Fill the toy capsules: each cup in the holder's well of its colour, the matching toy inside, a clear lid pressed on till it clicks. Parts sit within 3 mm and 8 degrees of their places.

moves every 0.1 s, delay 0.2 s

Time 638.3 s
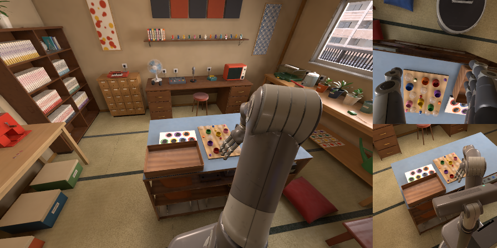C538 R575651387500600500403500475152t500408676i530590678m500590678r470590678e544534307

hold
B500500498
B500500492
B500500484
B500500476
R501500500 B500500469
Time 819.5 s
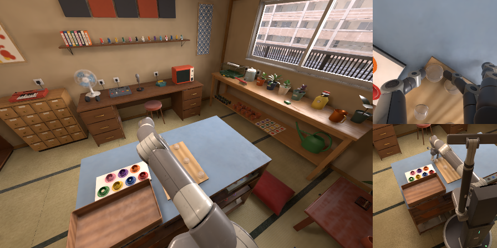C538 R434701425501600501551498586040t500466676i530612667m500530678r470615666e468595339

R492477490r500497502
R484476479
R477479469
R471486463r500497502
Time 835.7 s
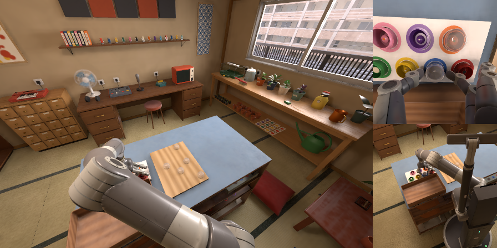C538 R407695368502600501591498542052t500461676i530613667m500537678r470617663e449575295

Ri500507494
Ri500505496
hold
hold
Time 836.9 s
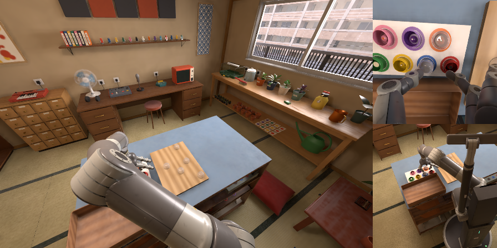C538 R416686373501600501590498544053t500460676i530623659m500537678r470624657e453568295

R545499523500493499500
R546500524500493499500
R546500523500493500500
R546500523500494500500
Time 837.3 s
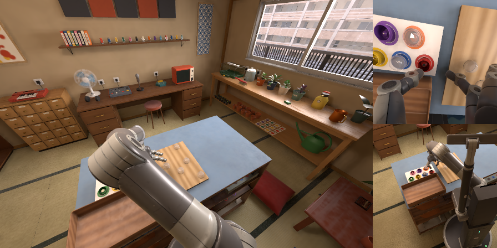C538 R435685383502600501585498553053t500460676i530623659m500537678r470624657e460563302

R545499523500494500500
R542501521500494500500
R530507516500496500500
R516513509500498499500
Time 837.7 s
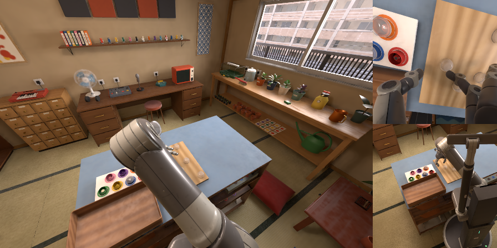C538 R455685393501600501579499561053t500460676i530623659m500537678r470624657e468559311

R505513503
R501510500
R501505500
R501502501
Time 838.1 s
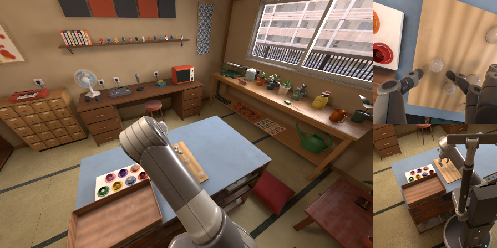C538 R462689396502600501577498564053t500460676i530623658m500537678r470624657e471561317

R500501500
hold
hold
hold
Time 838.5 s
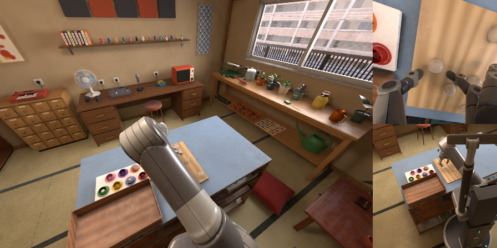C538 R462691397502600501577498564053t500460676i530623658m500537678r470624657e471562318

R500504501
R501510502
R502519502
R502523502
R500519502
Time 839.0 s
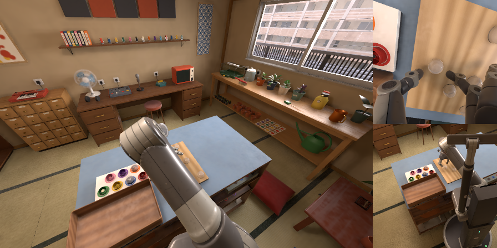C538 R462693397502600501577498564053t500460676i530623658m500537678r470624657e470563319

R500512501
hold
R501501499
hold
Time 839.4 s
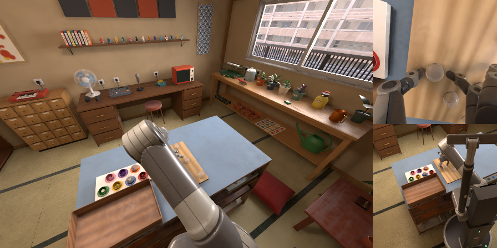C538 R462701398502600501577498564053t500460676i530623658m500537678r470624657e469568322

Rt500504500m500496500
Rt500505500
R500500500t500505500m500495500
Rt500505500m500496500
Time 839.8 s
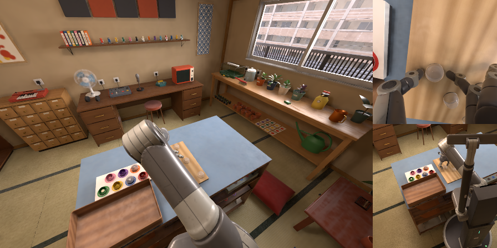C538 R462701398502600501577498564052t500461676i530623658m500537678r470624657e469568322

Rt500505500m500496500
Rt500505500m500496500
Rt500501500m500499500
Rt500503499i500500499m500495499r500499501
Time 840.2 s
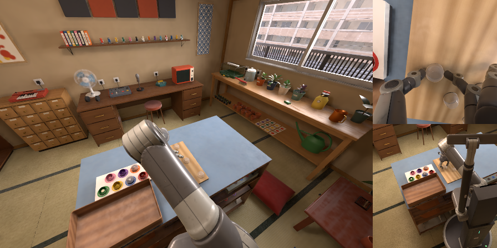C538 R462701398502600501577498564042t500467676i530623658m500532678r470624657e469568322

Rt500504499i500497502m500492498r500494505
Ri500496503r500493506
Rt500505499i500498502m500492498r500492506
Ri500500499r500492506
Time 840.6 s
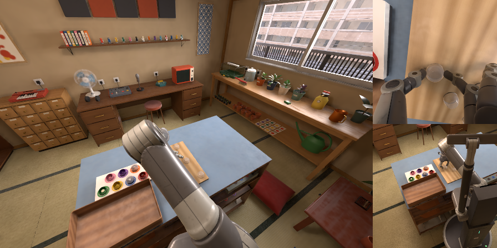C538 R462701398502600501577498564039t500468676i530618663m500531678r470621660e469568322

Ri500501499r500493505
R500499500r500493504
R500496500
R499491499
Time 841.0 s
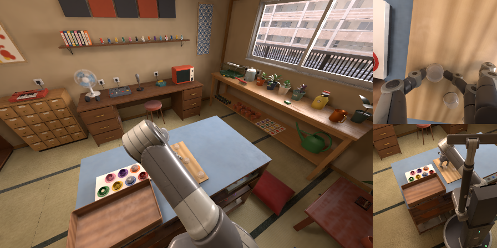C538 R462701398502600501577498564039t500468676i530612667m500530678r470612667e469568322

R495483497
R489476494500499500500
R477476487500498500500
R466480481500497500500e490491477
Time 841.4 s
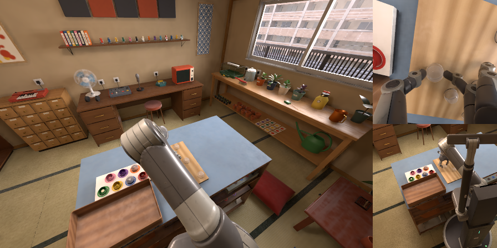C538 R461696397502600501577498564039t500468676i530612667m500530678r470608669e469565320

R459487477500495500500e486496477
R457493476500493500500
R458498476500493500500
R460500477500493500500
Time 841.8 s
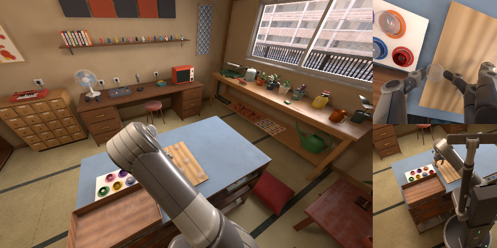C538 R446688388501600502573498568039t500468676i530612667m500530678r470608669e466561311

R466501481499494500500
R473502485499496500500
R484504491500498500500
R491504495
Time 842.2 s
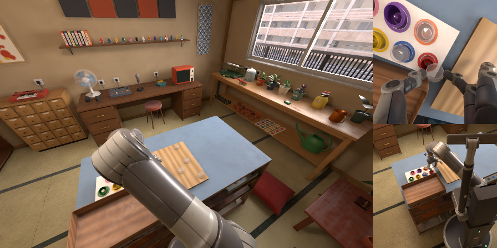C538 R430688379502600501566498575039t500468676i530612667m500530678r470608669e461563304

R497503498500499501500
R499502500
hold
hold
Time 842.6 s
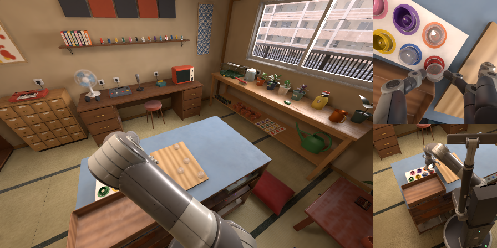C538 R426690377501600501565498576039t500468676i530612667m500530678r470608669e459564303

hold
R500504500
R500508500
R499509500
R499508500
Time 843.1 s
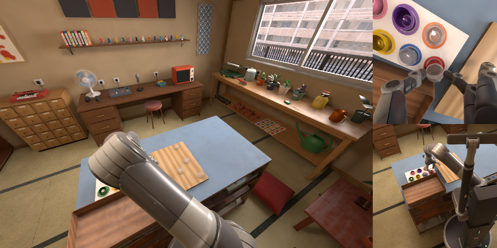C538 R425691377501600501565498576039t500468676i530612667m500530678r470608669e459564303

R500506499
R501504500
R500503500
R500503500
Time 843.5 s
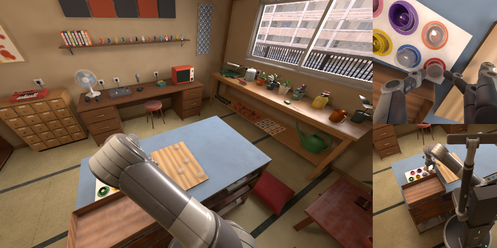C538 R425694377501600501565498576039t500468676i530612667m500530678r470608669e458566304

R500505500
R501506500
R500506500
R500505500
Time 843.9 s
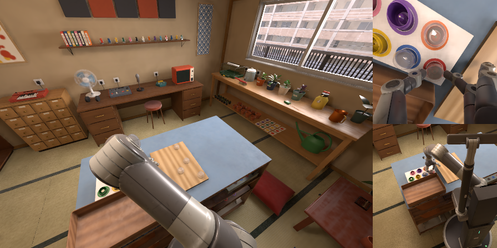C538 R425696377501600502565498576039t500468676i530612667m500530677r470608669e458567305

R501502500
R501499500
R500497500
R500496500
R500496500
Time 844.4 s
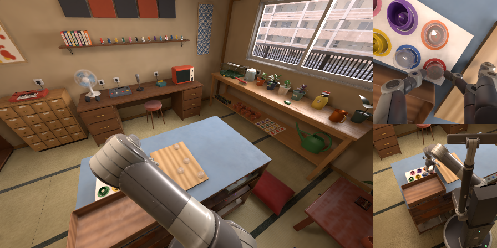C538 R425695377501600501565498576039t500468676i530612667m500530677r470608669e458567304

hold
hold
hold
hold
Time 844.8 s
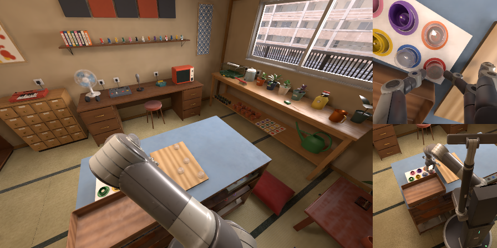C538 R425694377501600501565498576039t500468676i530612667m500530678r470608669e458566304

R500501500
R500502500
R501503500
R501503500t500504499i500502498m500495499r500500501
Rt500501500i500501499m500498500r500500501
R500500500t500499500i500501499m500501500r500499500
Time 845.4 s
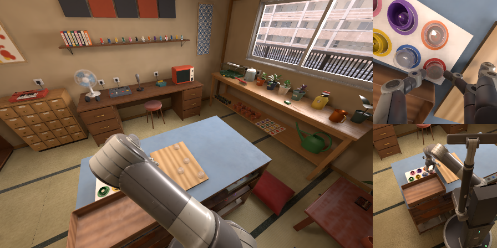C538 R425695377501600501565498576039t500468676i530612668m500530678r470608669e458567304

Rt500498500m500502500r500499500
Rt500496500m500503500
Rt500495500i500504497m500504500
Rt500494500i500510492m500505500r500509495
Ri500509493r500511493
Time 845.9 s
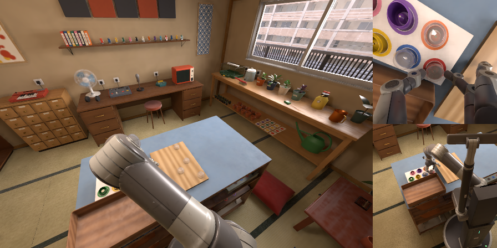C538 R425695377501600501565498576043t500466676i530608670m500533678r470608669e458567304

Rr500512491
Ri500513490r500508493
Rr500506495
Ri500511491r500504497
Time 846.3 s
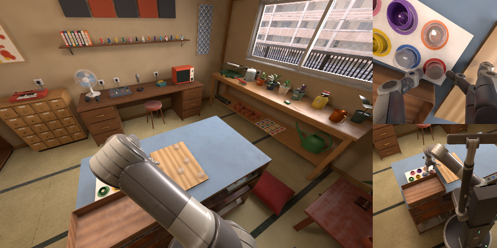C538 R425696377501600501565498576053t500461676i530611668m500537678r470618663e458567304

Ri500505496
Ri500504496
hold
R500499500
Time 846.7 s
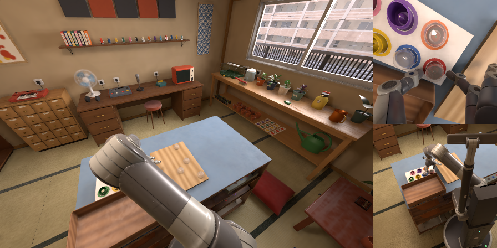C538 R425696377501600501565498576054t500460676i530622660m500537678r470625657e458567304

R500495500
R502491500
R509486503
R518484508
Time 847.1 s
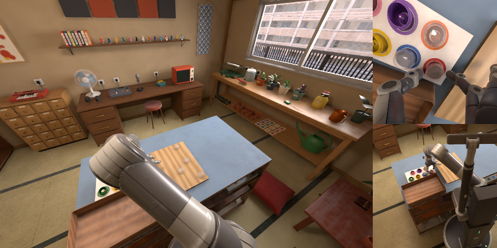C538 R425695377501600501565498576054t500460676i530624657m500537678r470625657e458566304

R530487514
R541494518
R547499520
R548500521e515495515
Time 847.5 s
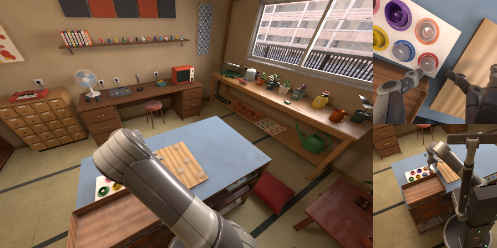C538 R433689380501600502565498576054t500460676i530625657m500537678r470625657e463561305

R548499521
R548500520
R548500520
R548500521
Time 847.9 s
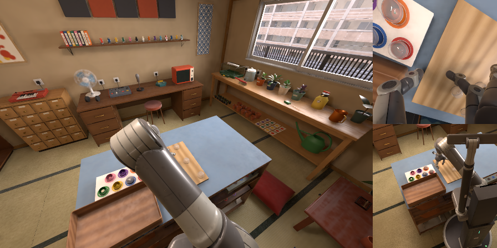C538 R454688389501600501565498576054t500460676i530625657m500537678r470625657e470558312

R548500521
R547500520
R546499520
R545499519
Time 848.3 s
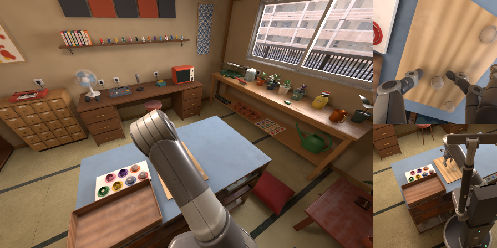C538 R475688398501600501565499576054t500460676i530625657m500537678r470625657e479557321

R538500516
R529501513
R515504507
R504507501
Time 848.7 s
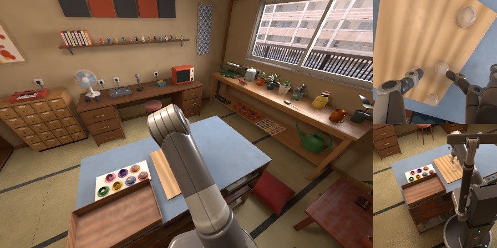C538 R494688407501600501565499576054t500460676i530625657m500537678r470625657e487558328

R500506499
R500503500
hold
hold
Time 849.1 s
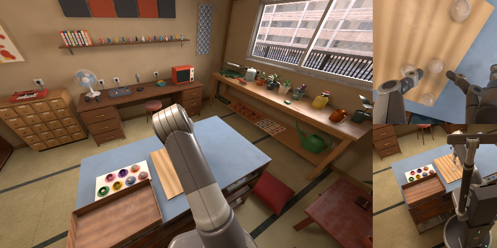C538 R498690408501600501565499576054t500460676i530625657m500537678r470625657e489559331

hold
R500505501
R501511501
R502518502
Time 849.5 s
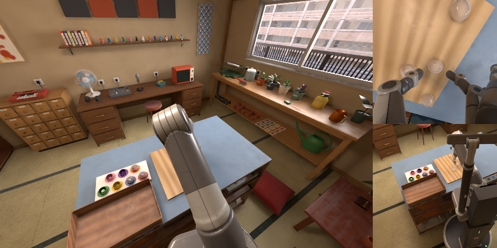C538 R498691409501600501565498576054t500460676i530625657m500537678r470625657e489559331

R502522502
R501519502
R500512501
R500505499
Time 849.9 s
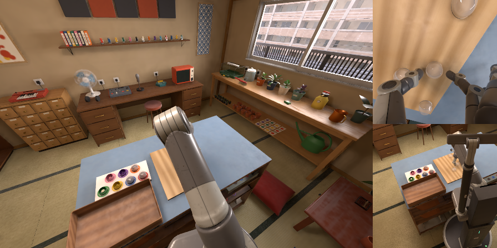C538 R499699409501600501565499576054t500460676i530625657m500537678r470625657e488564335

hold
R500500500
Rt500504500m500496500
Rt500505500
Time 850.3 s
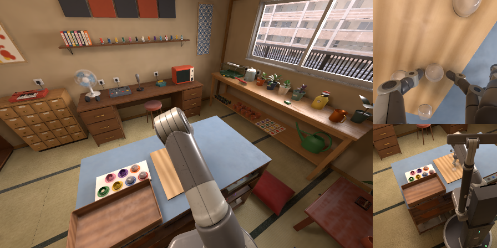C538 R499701409501600501565498576054t500460676i530625657m500537678r470625657e488565336

Rt500505500m500495500
Rt500505500m500495500
Rt500505500m500496500
Rt500505500m500496500
Rt500501500m500499500
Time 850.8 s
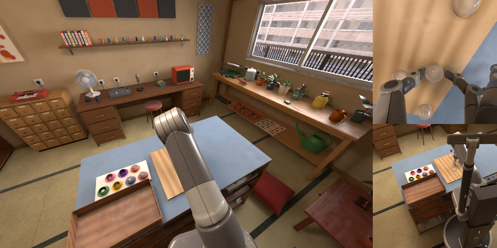C538 R499701409501600501565498576044t500465676i530625657m500532678r470625657e488565336

Rt500503499i500497503m500494499r500498501
Rt500504498i500494505m500492498r500495504
Rt500506499i500493506m500491498r500494505
Ri500492506r500492506
Ri500492506r500492506
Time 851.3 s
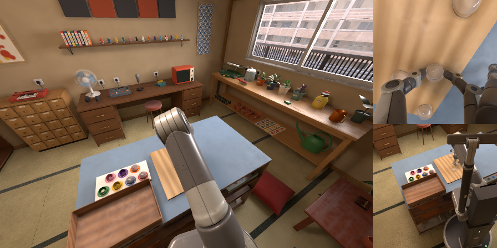C538 R499701409501600501565498576040t500467676i530621660m500530678r470621660e488565336

Ri500492506r500492506
Ri500493505r500493505
R500495500
R500490499
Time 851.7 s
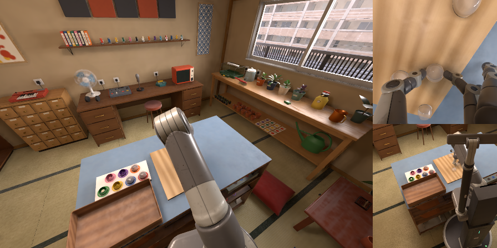C538 R499701409501600501565498576039t500468676i530612667m500530678r470612667e488565336

R495481497
R488474495e492488483
R475473489e487487478
R464476484500499499500
